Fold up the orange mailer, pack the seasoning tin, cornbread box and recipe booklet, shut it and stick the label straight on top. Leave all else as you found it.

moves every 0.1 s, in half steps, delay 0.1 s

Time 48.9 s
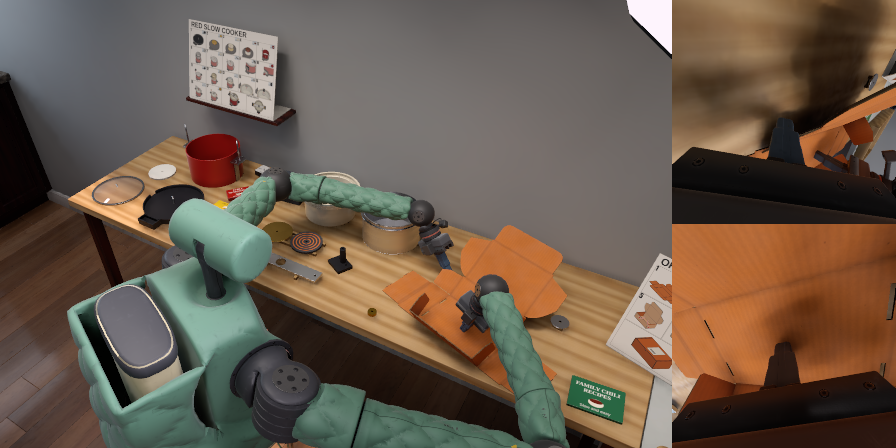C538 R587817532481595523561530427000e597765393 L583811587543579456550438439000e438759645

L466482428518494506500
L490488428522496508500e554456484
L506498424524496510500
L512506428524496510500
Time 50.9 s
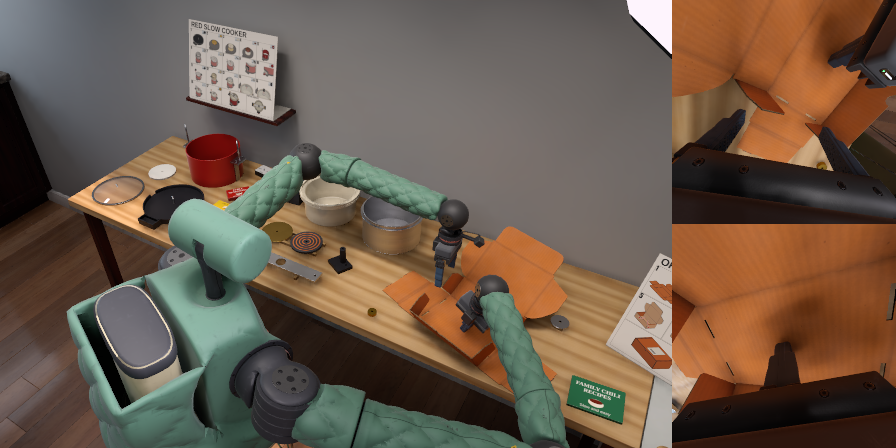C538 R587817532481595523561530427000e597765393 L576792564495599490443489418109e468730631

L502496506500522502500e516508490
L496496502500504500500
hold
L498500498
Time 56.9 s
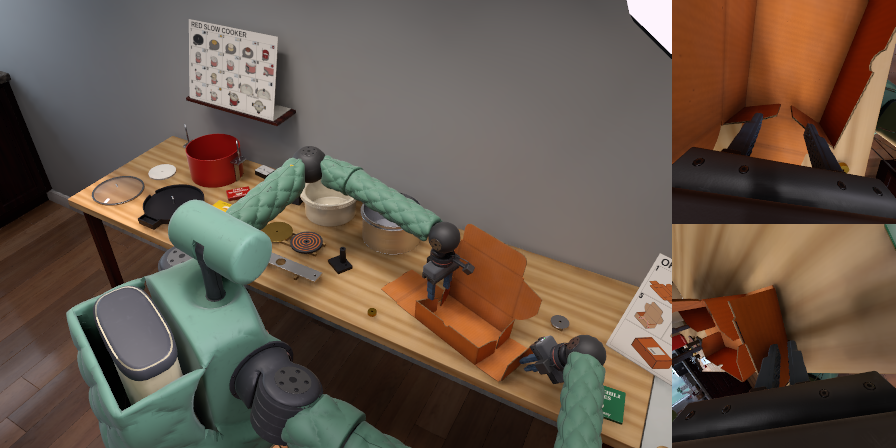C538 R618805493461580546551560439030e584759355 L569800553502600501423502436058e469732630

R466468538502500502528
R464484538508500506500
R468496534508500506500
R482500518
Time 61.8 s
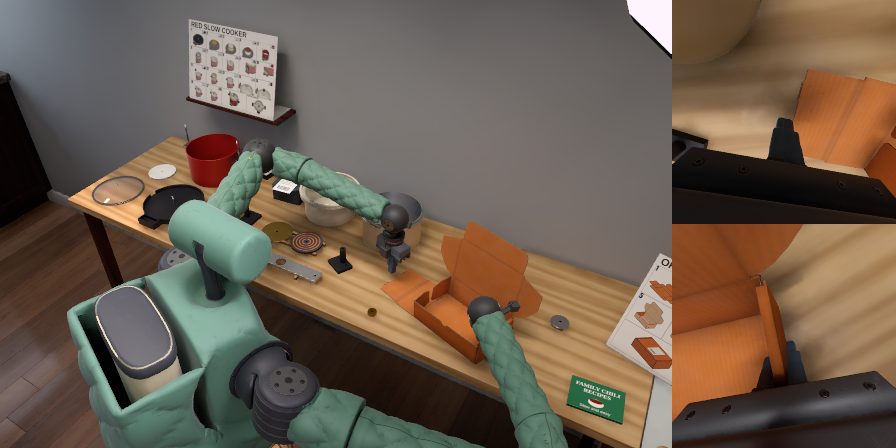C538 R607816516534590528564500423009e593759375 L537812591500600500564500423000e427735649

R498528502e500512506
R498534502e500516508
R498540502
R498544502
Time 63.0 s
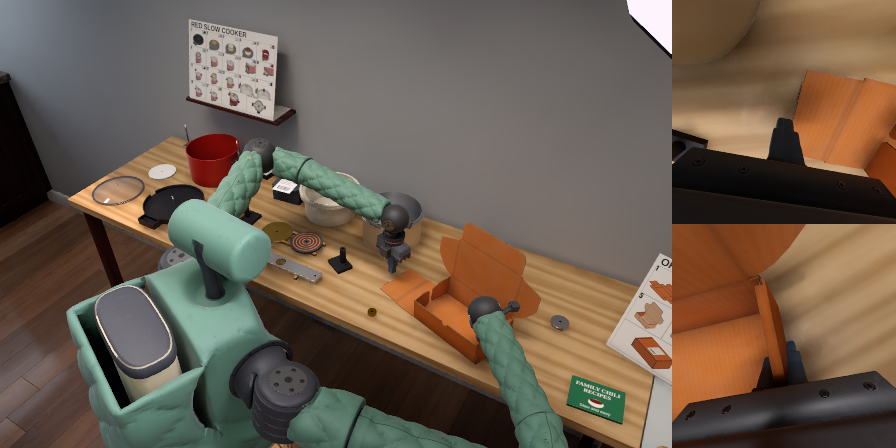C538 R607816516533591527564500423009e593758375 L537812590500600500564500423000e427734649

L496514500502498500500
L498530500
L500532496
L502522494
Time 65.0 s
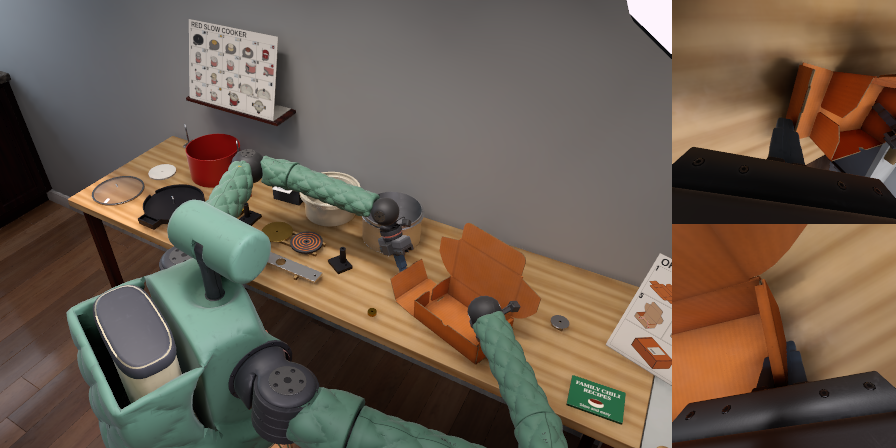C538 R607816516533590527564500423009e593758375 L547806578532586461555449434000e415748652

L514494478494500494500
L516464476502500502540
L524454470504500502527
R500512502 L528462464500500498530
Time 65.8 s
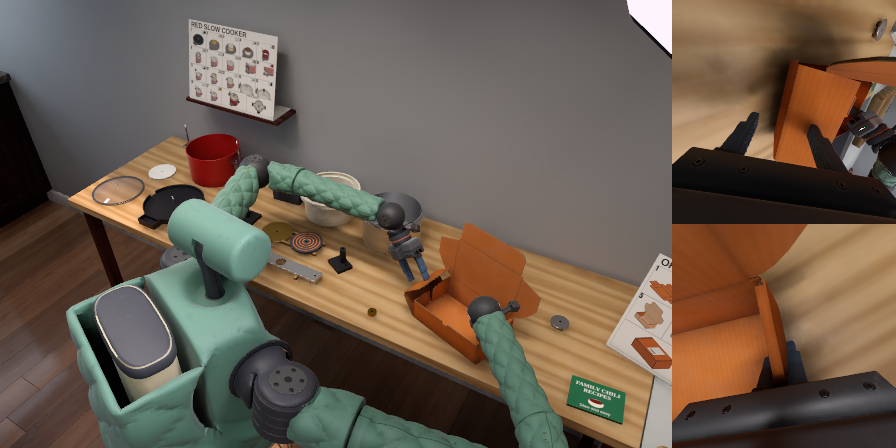C538 R607816516533590527564500423009e593758375 L558800566541577451549436441068e423752650

L498498498
hold
L502500494500500500491
L520500474502500502500
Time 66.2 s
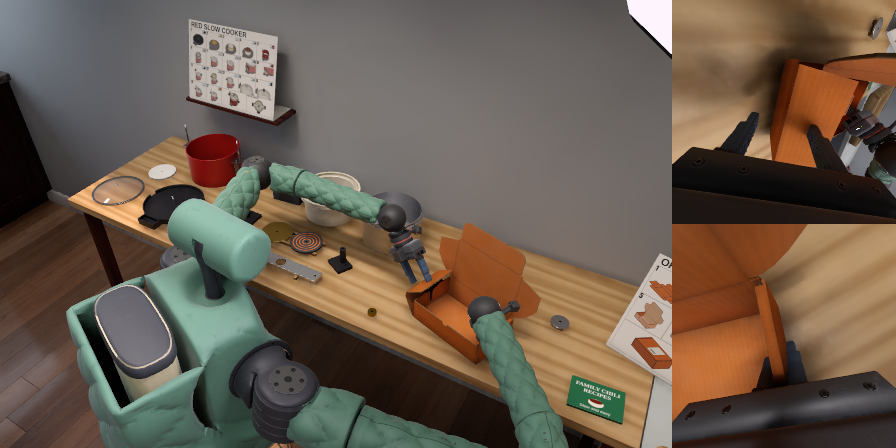C538 R607816516533590527564500423009e593758375 L558800565541577451549436441068e423752650

L538500452508500506482
L544500446516500514500e602470471
L538500454524498518500e604450467
L526510478536492512500
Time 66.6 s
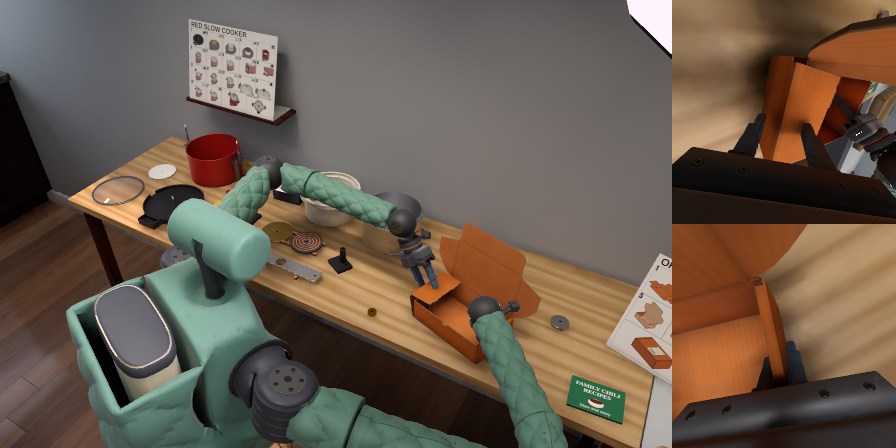C538 R607816516533590527564500423009e593758375 L565800557537581455552442438050e436749647

L516522500548486506500
L508526516556486500500
L506526522560488500500
L502528524560490500500
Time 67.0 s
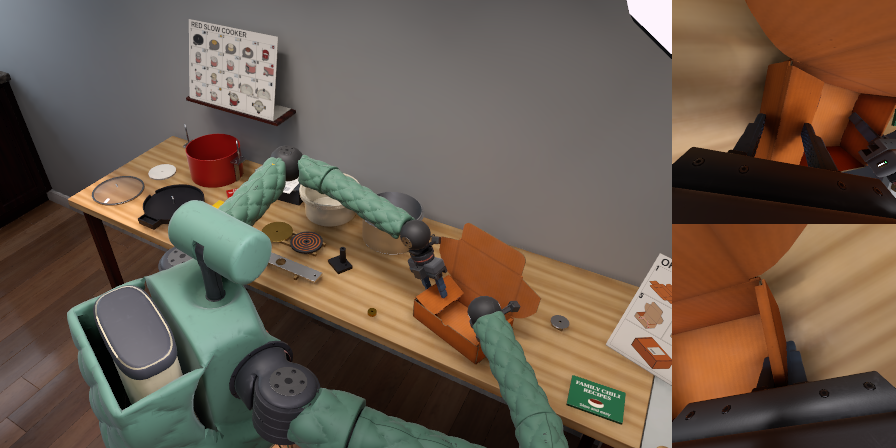C538 R607816516533590527564500423009e593758375 L569805556535593487561467428050e452736640

L500528526552492500489e564460460
L498532524542496500500
L498522516530498500460
L496514508516500502460
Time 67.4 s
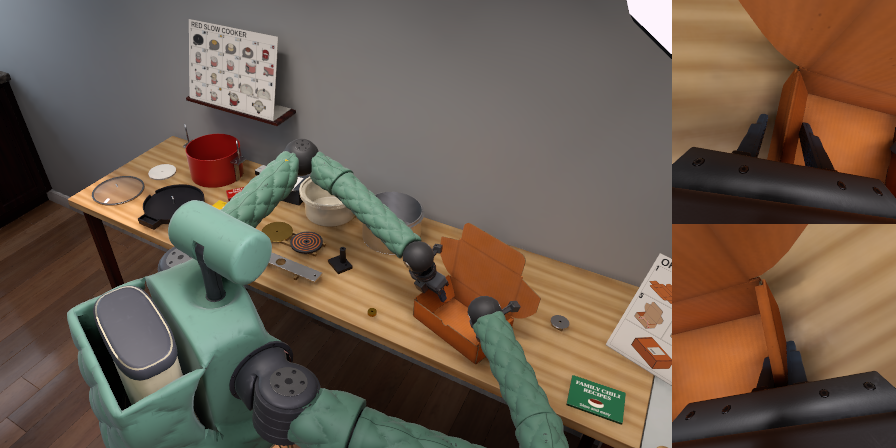C538 R607816516533590527564500423009e593758375 L570810560535591523564494424041e464726633

hold
hold
L498502502500498500497
L500508500
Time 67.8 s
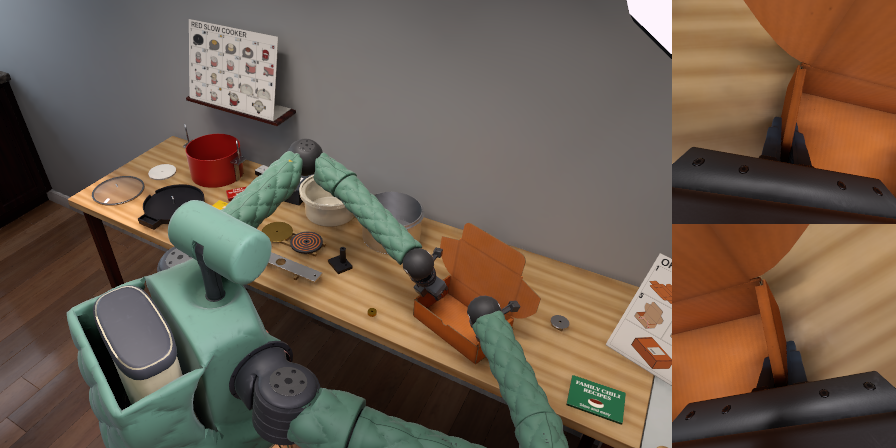C538 R607816516533590527564500423009e593758375 L570812561535589529564500423008e466725631

L500516500
L500524500
L500532500
L498538500500500502505
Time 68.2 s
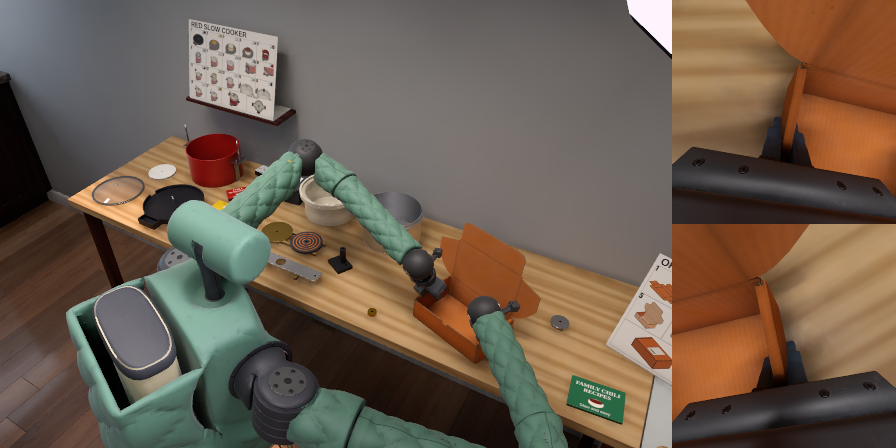C538 R607816516533590527564500423009e593758376 L570812561535589530565500424009e466726631

L498540500498500502507
L498540500498500500505
L500542502500500498507e512526496
L502542504504500496505
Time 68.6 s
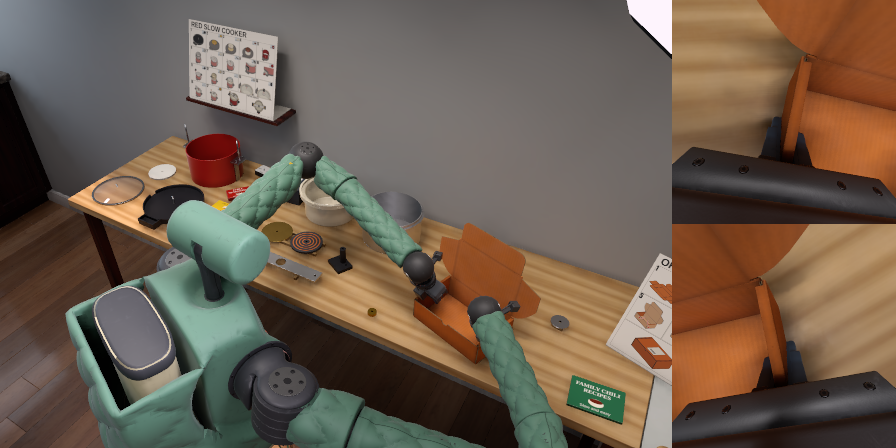C538 R607816516533590527564500423009e593758376 L569816561533590528564500423010e467729631

L502544504
L502546504
L502542504
L504530504506500492500
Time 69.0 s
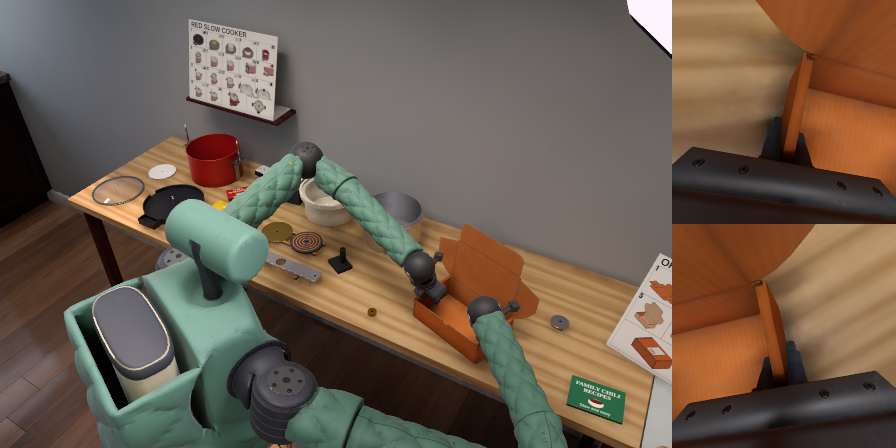C538 R607816516533590527564500423009e593758376 L569816561532591527564501424009e467728631

L504516504
L504512504
hold
hold
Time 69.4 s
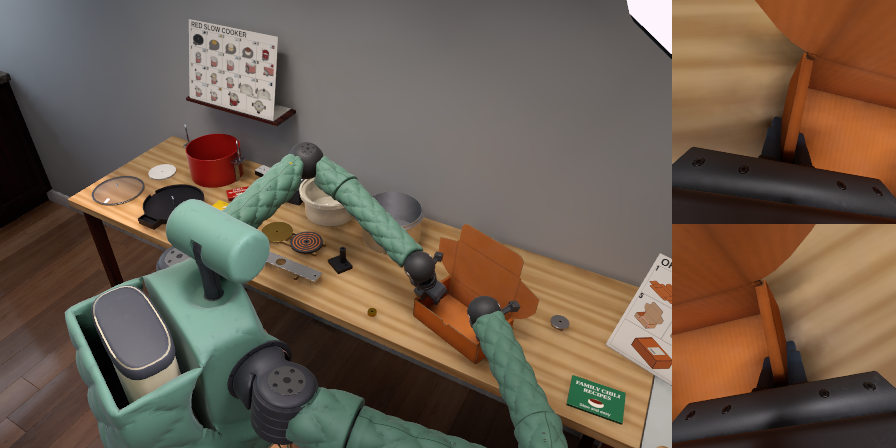C538 R607816516533590527564500423009e593758376 L569816561532591527564501424009e467729631

R502502506504500496524 L504502506506500492524
R502490510504498496500 L504490508
R502470510 L504472506e500486498
R496446502502500498500 L498448502500500496500e496474498
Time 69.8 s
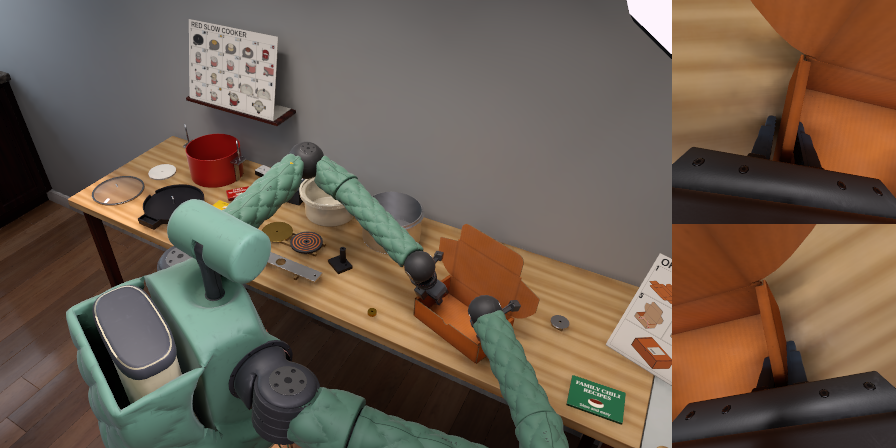C538 R608816517533590528564500423017e593758376 L570816562533590529565501424033e467728631

R488414492494500508500 L486410494490500508500e488460500
R484392482482496520540 L472386492482500522540e480458504
R492400468474480522540 L452392508478502526540e460466516
R508426452470462516540 L432416532478504524531e434480532
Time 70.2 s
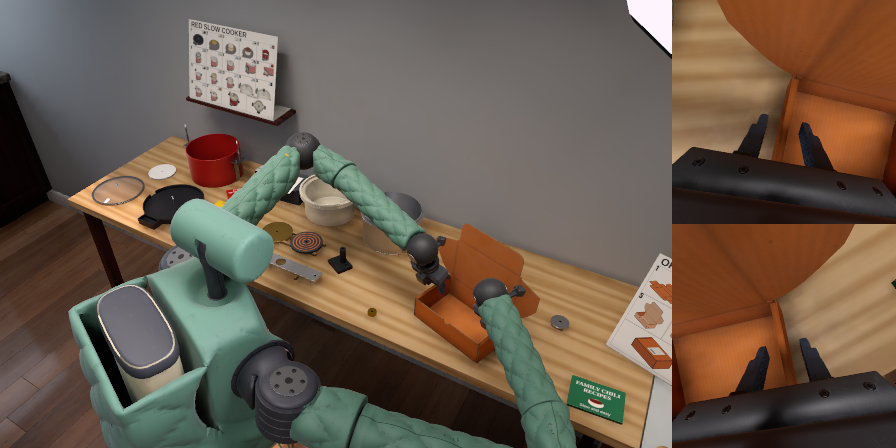C538 R607800516527593523565500424054e594751377 L568799561526594523565501424054e463719632

R524448436470446514537 L412438554480506520500e410496544
R534468426474434512500 L400460569484506518500e396506549
R544480426478428510500 L394476581490506510500e382514549
R554484434482428508500 L392486585496506502500e370518547
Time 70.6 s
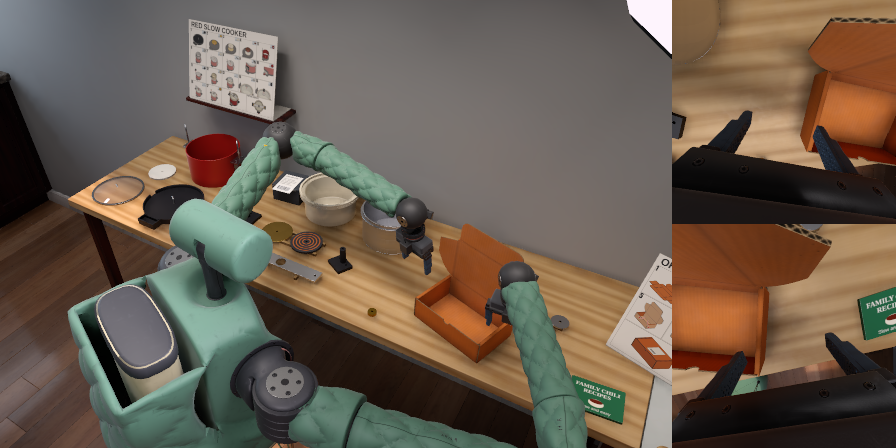C538 R613788501510599509592495460110e592744370 L548785574512599509561500421085e436715643

R564490444486426504500 L390494591500506498500e364524541
R572494452492426500500 L396498589502506498500e370524531
R580498454494424500500 L396500591502506498500e362528525
R582498458494424500500 L396498589502506496500e358532517
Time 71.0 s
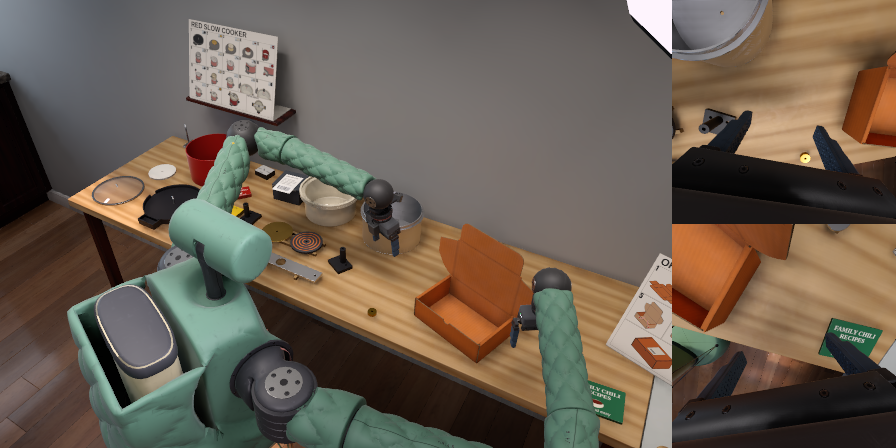C538 R625786490504600504600496508110e590743366 L528783590514599508558499419085e412718650

R586500458494424500500 L394498589500506496500e358534507
R586500458496424500500 L396498587502506498500e364534499
R586510456496424500500 L394500589502506498500e366534489
R584524458496428500500 L394498589502506498500
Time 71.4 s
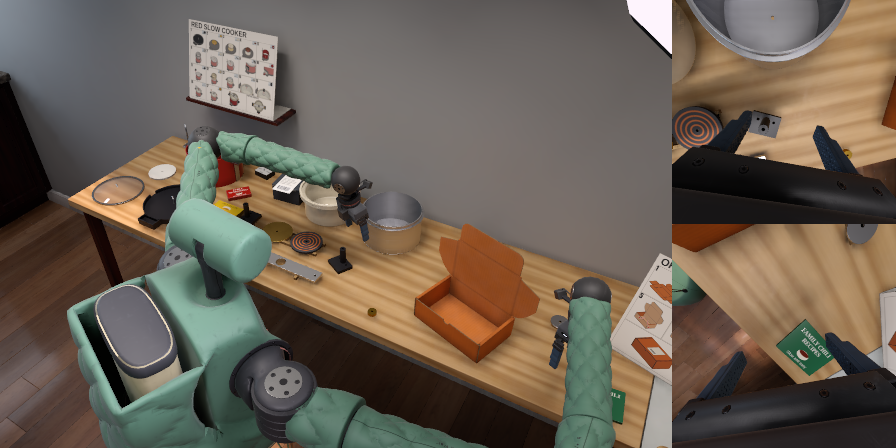C538 R644786481501600502579498561110e590743365 L507783609517598508554498416085e380725651

R576548462498444500500 L396498589502506496500
R564564468498462500500 L398498587502506496500
R536544482500478498500 L398498587502506498500
R510514496 L398498587502506498500
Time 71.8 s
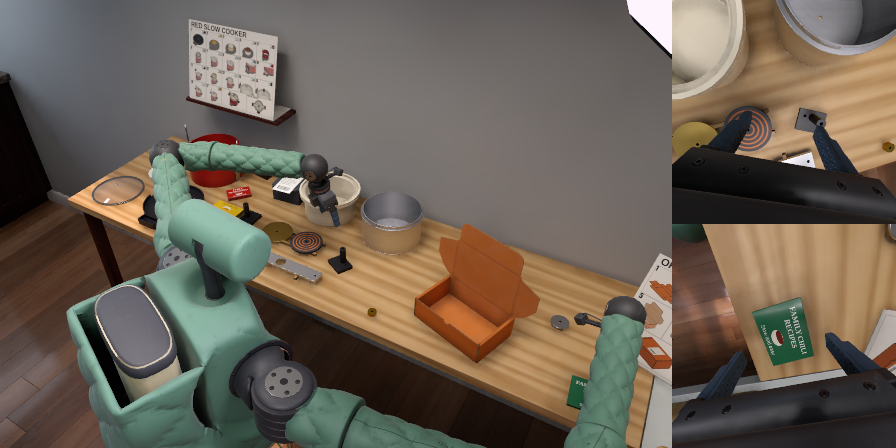C538 R661796472499600500547500588110e590746367 L484783628521597509550497413085e348734645

L396498587502504496500
L396498587504504496500
L398498589504506498500
R500500500 L400498587502506498500
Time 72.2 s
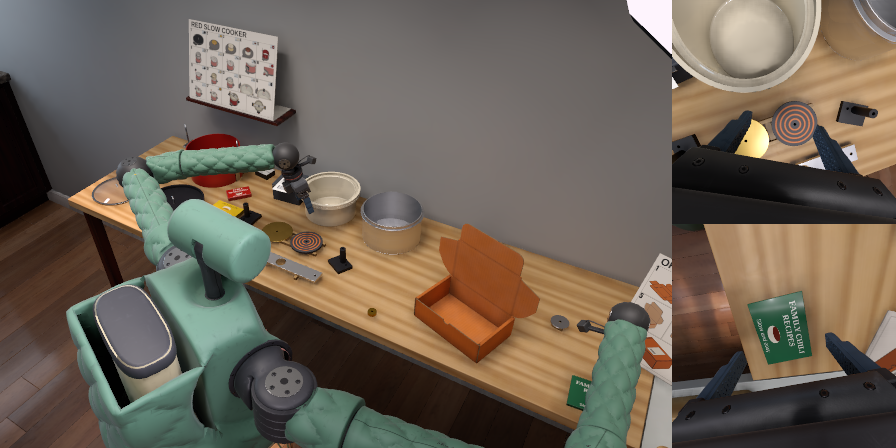C538 R662798472500600501544499590110e590747367 L462783647524597509546497411085e323743633

L398496589502506496500e436532450
Re506498512 L398496585504506496500e446532454
L396496587504506498500e452530458
R498496498 L396496587504506498500e462522464
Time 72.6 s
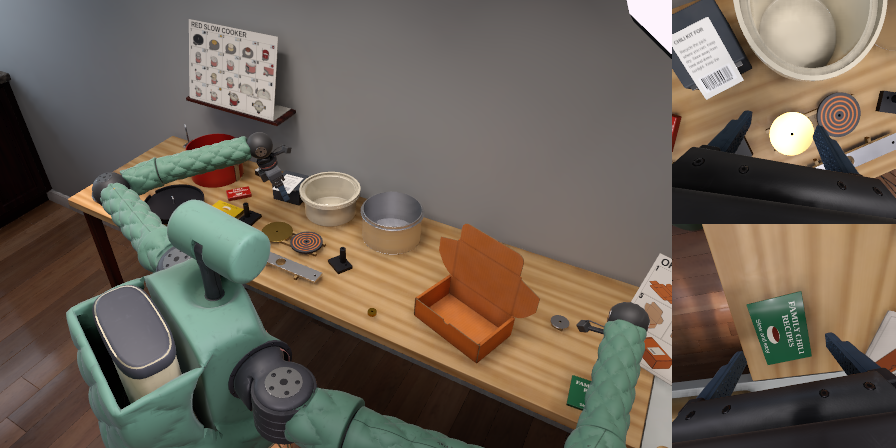C538 R662798472500600501544500590110e591747367 L440783666527596509541498409085e307750621

L398498587504504496500e466520466
L400496585504504496500e474518472
L398494587504506498500e480512478
L396500587504506498500e486508484
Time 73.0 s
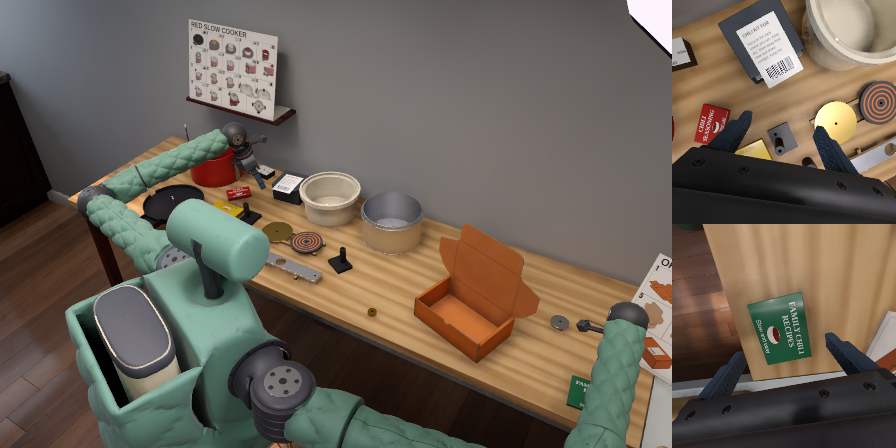C538 R662798472500600501544499590110e591746367 L418783685530595510537498407085e298756612

L402510583504504496500e488508486
L410528576504504496500e492508490
L422556564504506498500
L440574550504506498500
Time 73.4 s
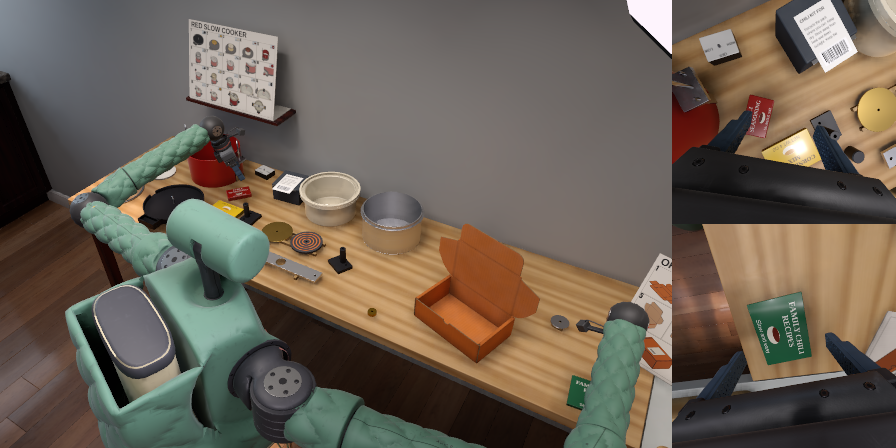C538 R662798472500600501544499590110e591746367 L394788705533594511533499405085e293759606

L468552526
hold
hold
L500494496
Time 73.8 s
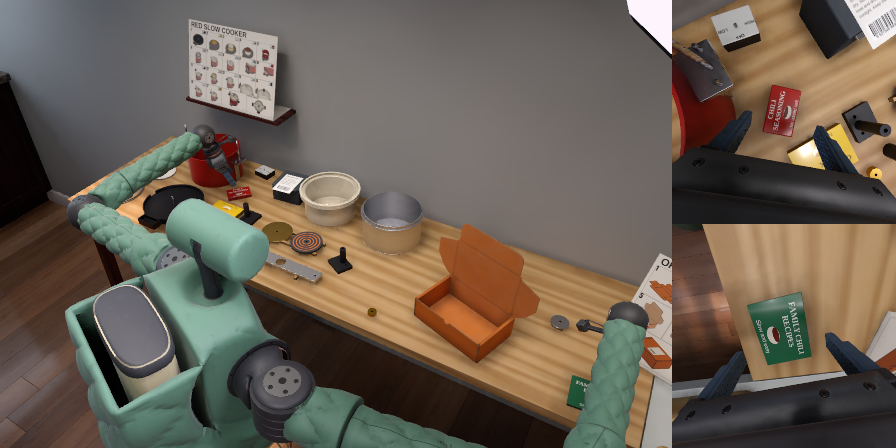C538 R662798472500600500544499590110e591746367 L388797711534593511531500405085e292759605

hold
hold
R500498496
L502496496
